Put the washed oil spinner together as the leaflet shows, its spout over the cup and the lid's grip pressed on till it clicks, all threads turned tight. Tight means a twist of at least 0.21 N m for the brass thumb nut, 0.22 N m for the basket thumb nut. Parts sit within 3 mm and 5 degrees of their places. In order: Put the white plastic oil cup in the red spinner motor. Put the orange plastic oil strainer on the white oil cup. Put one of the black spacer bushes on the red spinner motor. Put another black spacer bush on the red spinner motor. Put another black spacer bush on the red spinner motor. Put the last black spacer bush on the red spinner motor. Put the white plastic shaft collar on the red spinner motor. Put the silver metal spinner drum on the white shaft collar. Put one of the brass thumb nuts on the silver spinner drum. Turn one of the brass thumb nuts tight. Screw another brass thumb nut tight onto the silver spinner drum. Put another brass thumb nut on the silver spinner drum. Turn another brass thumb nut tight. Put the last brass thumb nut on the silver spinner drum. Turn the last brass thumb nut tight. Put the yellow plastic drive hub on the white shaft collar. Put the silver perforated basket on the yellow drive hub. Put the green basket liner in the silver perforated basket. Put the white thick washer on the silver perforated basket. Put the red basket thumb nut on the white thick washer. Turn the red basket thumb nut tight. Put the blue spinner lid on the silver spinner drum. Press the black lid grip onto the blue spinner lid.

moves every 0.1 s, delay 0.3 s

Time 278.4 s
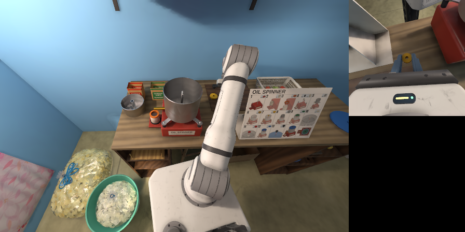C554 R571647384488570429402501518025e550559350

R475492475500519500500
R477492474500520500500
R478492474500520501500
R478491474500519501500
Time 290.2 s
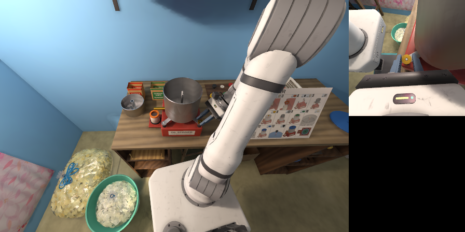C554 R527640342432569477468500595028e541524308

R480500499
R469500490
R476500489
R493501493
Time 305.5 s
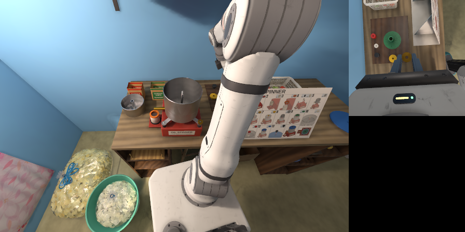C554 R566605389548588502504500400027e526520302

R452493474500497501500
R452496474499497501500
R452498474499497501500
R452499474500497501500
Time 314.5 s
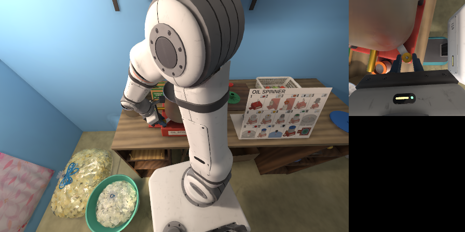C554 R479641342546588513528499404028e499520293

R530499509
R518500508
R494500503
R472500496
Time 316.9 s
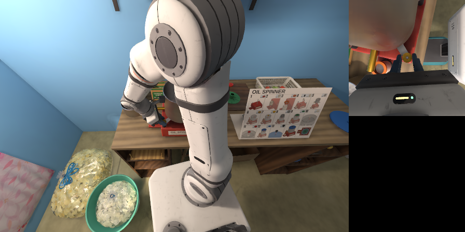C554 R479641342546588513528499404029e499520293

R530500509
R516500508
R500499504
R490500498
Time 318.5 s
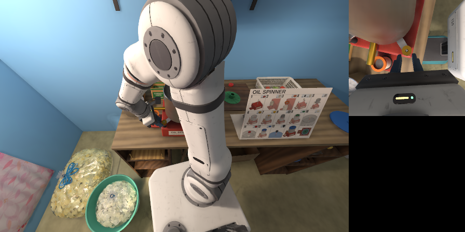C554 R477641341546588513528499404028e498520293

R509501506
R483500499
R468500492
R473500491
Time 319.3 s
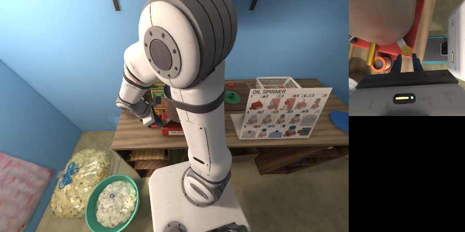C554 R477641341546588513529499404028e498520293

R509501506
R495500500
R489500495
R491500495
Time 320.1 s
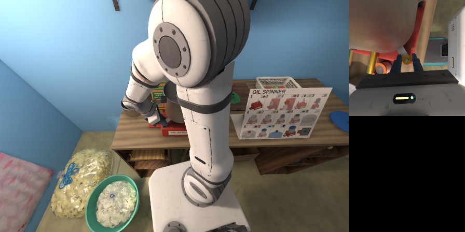C554 R483641343546588513529500404028e501519292

R499500500500484500500
R499499501500481500500
R500499501500482500500
R500500500500482500500
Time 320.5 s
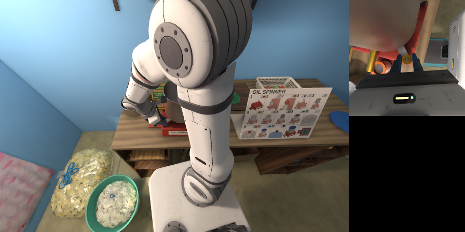C554 R482641343544588517536500407028e501519292

R499500500500483500500
R499500500500489500500
hold
hold
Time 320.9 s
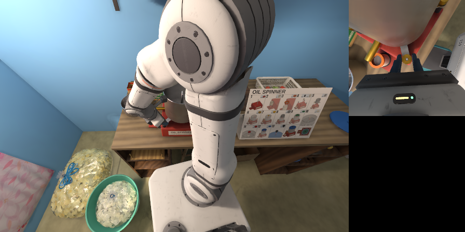C554 R482641343538588528560500420028e504518288

R500500500500500500487
hold
hold
hold
hold
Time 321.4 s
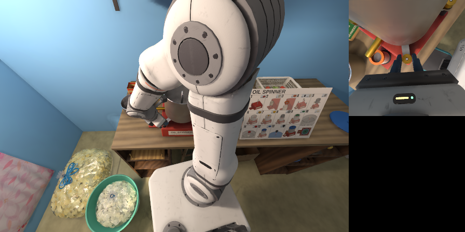C554 R482641343536588531565500424028e505517286

hold
R501500500500506500500
R501500500500513500500
R501500499500515500500
R501500499500517500500
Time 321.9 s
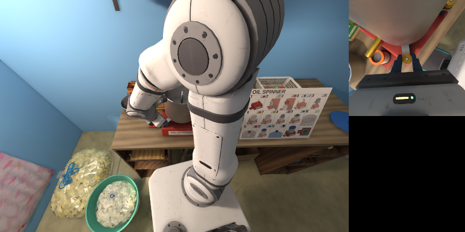C554 R482641343536588531565500424025e505517286

R501500499500518500500
R501500499500516500500
R501500500500511500500
hold
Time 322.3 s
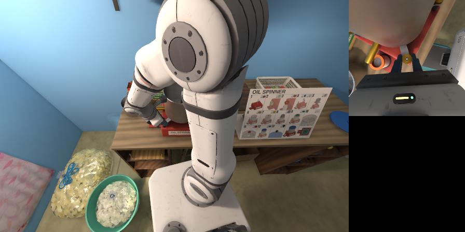C554 R482641343541588523549500413025e503518289

hold
R500500500500502500540
R500500500500502500540
R500500500500502500540
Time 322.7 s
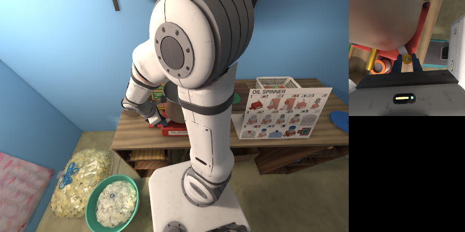C554 R482641343544588517537499407025e501519291

R500500500500501500540
R500499500500501500536
hold
hold
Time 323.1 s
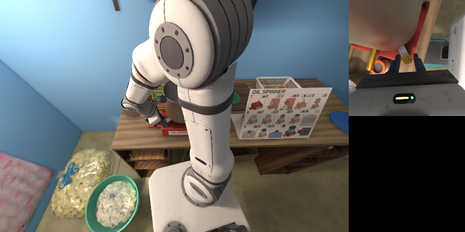C554 R482641343545588516535499406041e501519291

hold
R500497499
R496481498
R491463496500501501500
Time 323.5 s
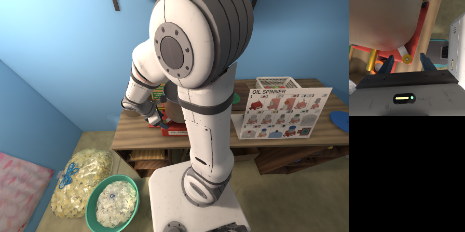C554 R482641343545588516535499406072e501519291

R493451496500502501500
R498446498500503501500
R502445501500503501500
R505446502499503501500
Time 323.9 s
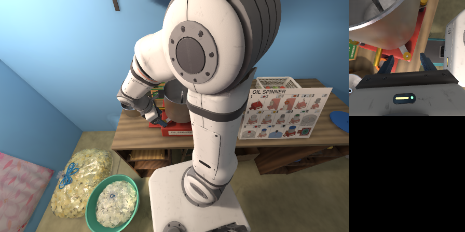C554 R480630342544588516534500406072e505518287

R513449506499503501500
R523455512499503501500
R535467519500504501500
R543479524500504501500
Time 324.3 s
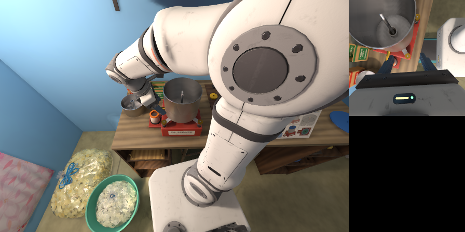C554 R481607342543589513530500405072e516515277

R547488526500503501500
R548494527500503501500
R547499529500503501500
R546503531500503501500
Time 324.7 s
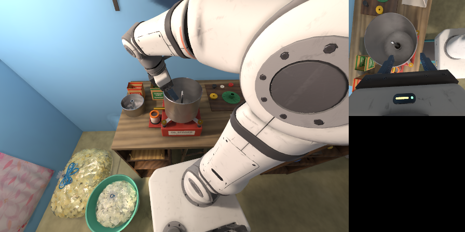C554 R496594351541591510525500403072e522515271

R545508532500503500500
R544512532500503500500
R541518533500503501500
R539523534500503501500
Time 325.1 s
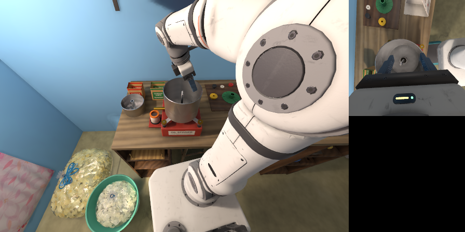C554 R516594363539592508520500402072e522515272

R536527535500503501500
R532531534500502501500
R529535533501502501500
R526538533501503501500
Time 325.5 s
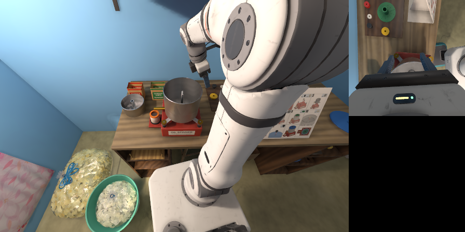C554 R534602376537593505516499401072e520516284

R524540533500503501500
R522541533500503502500
R522541532500503502500
R522541531500503501500
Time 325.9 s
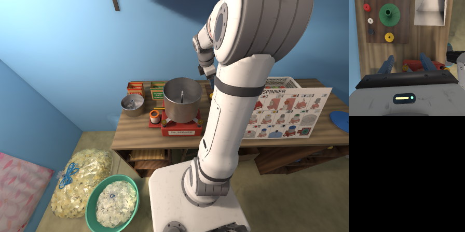C554 R546616390535593504511500401072e522520302

R522542532501503501500
R521542532501503502500
R521542530500503502500
R520541528500503501500
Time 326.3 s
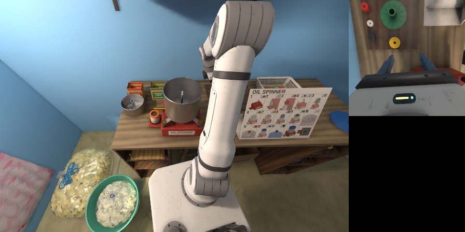C554 R556634404533594501507499400072e527528321

R514538521501502501500
R509532513
R504518506
R501506502
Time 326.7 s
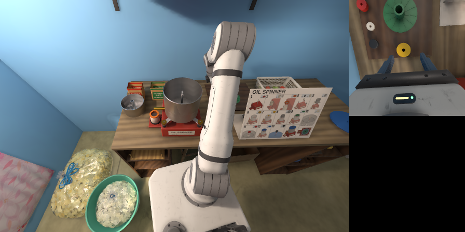C554 R565651416531595500502499400072e533541339

hold
R500499499500501500500
hold
R500500500500500500500
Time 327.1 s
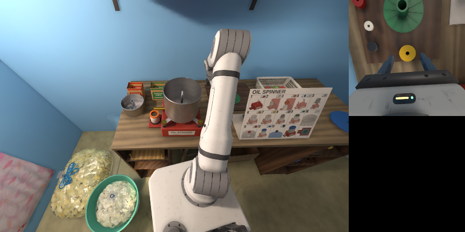C554 R567658418531595501502500400072e535547344

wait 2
R500512500
R500523499
R500526499
R500521500
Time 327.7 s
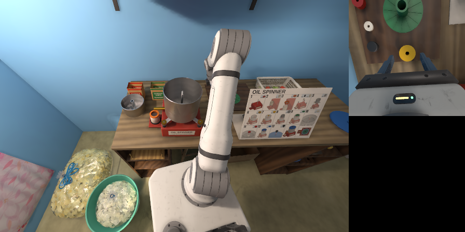C554 R567658418531595500501500400072e535547344

R500512500
hold
hold
hold
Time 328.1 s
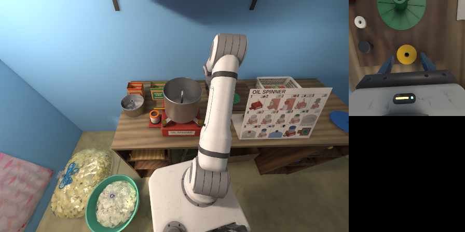C554 R567668418531595500501500400072e535551348

hold
R500500500500500500460
R500499500500500500460
R500499500500500500460
R500500500500500500460
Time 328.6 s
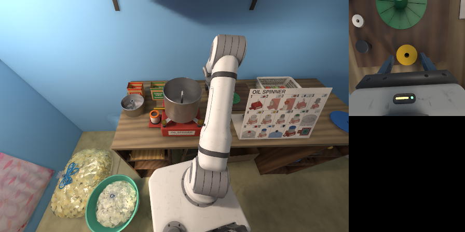C554 R567669418531595500501500400072e535552349

R500500499500500500460
R500500499500500500490
R500498500500500500490
R500485500500500500490
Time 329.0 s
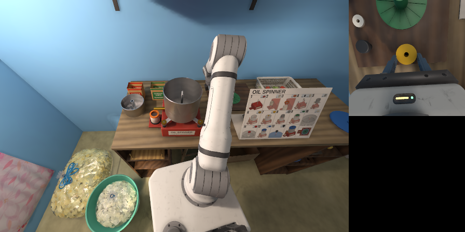C554 R567669418531595500501500400053e536552349

R500468500
R500455499
R500449499
R500447500
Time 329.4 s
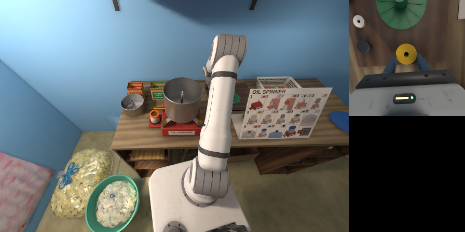C554 R567666418531595500501500400052e535551347

R499447499
R497448496
R494450492499501500500
R487453485
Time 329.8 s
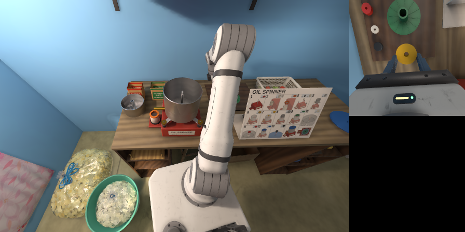C554 R567646418531595501501500400052e534542339

R481458477
R476465470
R472472467
R469477465
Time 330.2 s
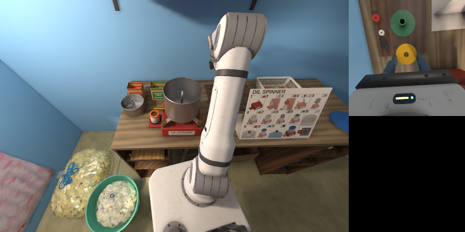C554 R563624415530595500501500400052e531534329

R467478465500501501500
R467478465
R466478466
R464479468
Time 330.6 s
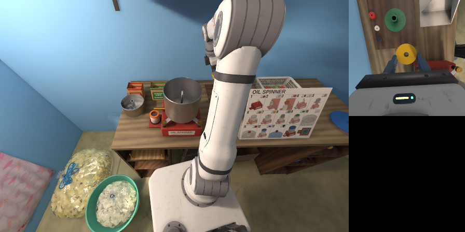C554 R551611401531595500501500400052e525524314

R463479469
R462478471
R461478473
R459479475
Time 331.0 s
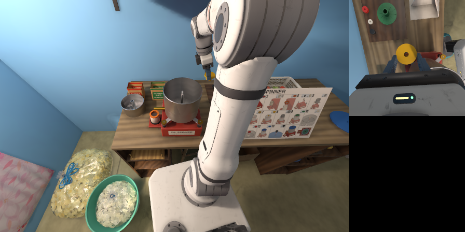C554 R536601387530595500500500400052e521518298

R458482476499501501500
R458493477
R460507479
R473520487
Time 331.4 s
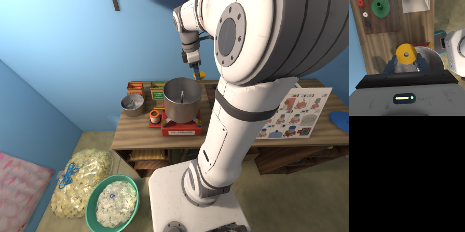C554 R520592375530595500500500400052e519516286

R487526494
R496518499
R499507500
hold
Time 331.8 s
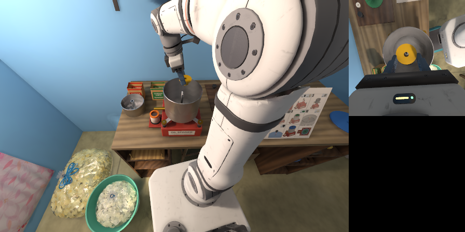C554 R504593367530595499499500400052e518516282

hold
hold
hold
R500499500
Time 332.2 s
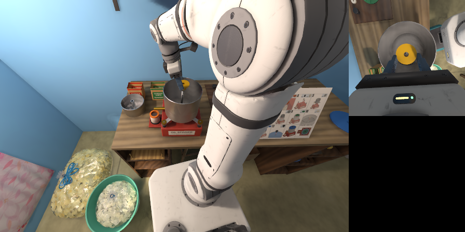C554 R503598366530596499499499400052e517516283

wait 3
R499508500
R498515500500500499500
R498516500
R499513500
